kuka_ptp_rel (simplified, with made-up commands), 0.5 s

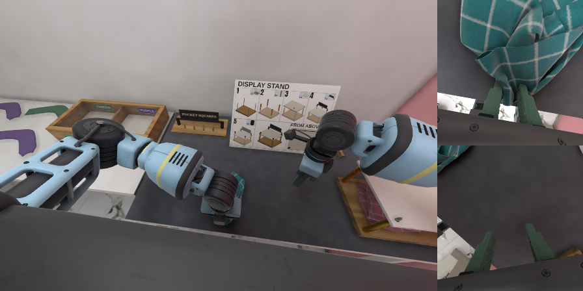R joints 94 48 -86 114 80 -88 0, 430 -214 934, 0 0 -100, 91 -42 0, 48. L joints 90 17 -107 115 66 -77 104, 301 24 822, -1 -1 -100, 1 -100 1, 24. Torso joints 473. Base. Head 8 50. Camera 145 11 1388, 64 9 -77, 14 -99 0

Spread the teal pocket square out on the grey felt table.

L: PTP_REL {A1 2.99, A2 0.77, A3 2.81, A4 2.39, A5 3.97, A6 -2.35, A7 -1.80}
L: GRIP(26.6)
